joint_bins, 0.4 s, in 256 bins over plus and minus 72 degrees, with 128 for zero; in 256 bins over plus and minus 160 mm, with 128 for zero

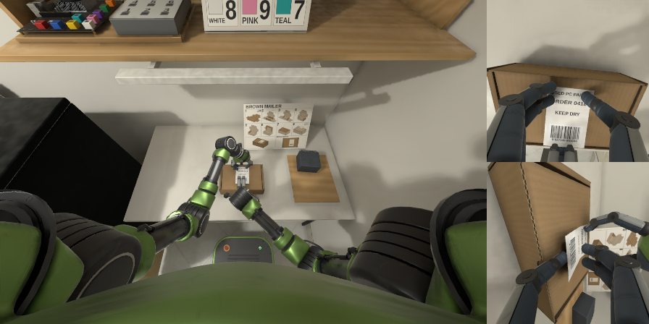R joints -47 -10 103 -12 -84 46, 440 9 98, 82 0 -57, 57 2 82, 19, tips 0 -7 147, 12 29 146, -12 28 146. L joints -17 15 80 38 -82 106, 544 9 97, 2 0 -100, 1 -100 0, 38, tips 0 29 146, 12 -25 146, -12 -27 146. Torso joints 735. Base. Head 0 60. Camera 99 1 924, 50 0 -87, 0 -100 0

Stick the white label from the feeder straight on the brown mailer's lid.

124 125 131 127 127 132 36 128 128 128 128 128 128 128 128 128 128 128 127 128 128 128 84 128 126 127 128 128 128 128 129 128 128 128 128 128 128 128
